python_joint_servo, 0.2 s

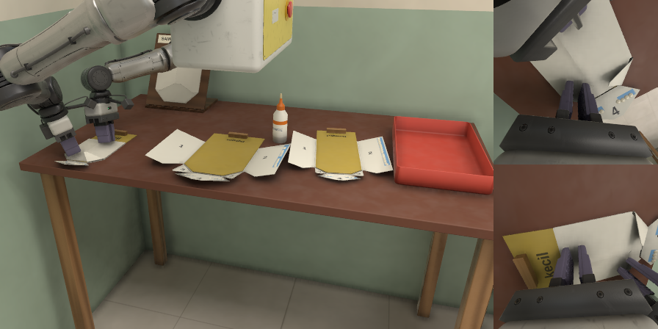R joints 45 32 -71 92 67 -80 -130, 456 -126 21, -16 20 -97, -4 98 21, 12. L joints 64 10 -96 70 83 -67 -74, 503 -28 22, -16 -18 -97, -73 69 -1, 12. Torso joints 413. Base. Camera -296 923 516, 26 -86 -43, -96 -29 0
right.servo_j([0.777, 0.567, -1.238, 1.613, 1.171, -1.396, -2.264])
right.gripper.move(0.012)
left.servo_j([1.112, 0.175, -1.681, 1.222, 1.443, -1.165, -1.284])
left.gripper.move(0.012)
torso.move(0.413)
base.move(0.000, 0.000, 0.000)

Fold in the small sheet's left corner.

right.servo_j([0.772, 0.564, -1.241, 1.606, 1.170, -1.393, -2.266])
right.gripper.move(0.013)
left.servo_j([1.103, 0.181, -1.685, 1.227, 1.443, -1.161, -1.283])
left.gripper.move(0.023)
